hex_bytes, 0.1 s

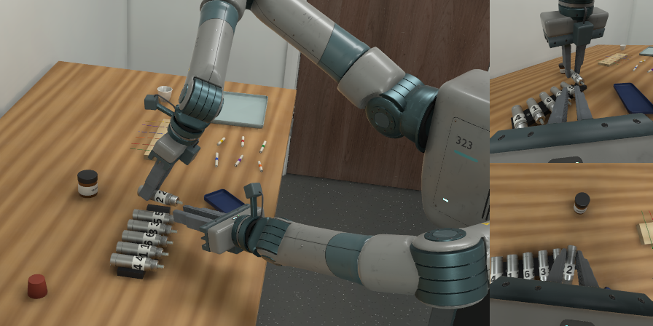R -140 809 1316, -39 91 17, 39 0 92, 24. L -62 809 1230, -70 26 66, 69 0 73, 16. Camera 876, 4 48 87, 100 -8 0

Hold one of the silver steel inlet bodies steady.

7E87E97F67B37FE8C8FF28047FF809800800800DFB
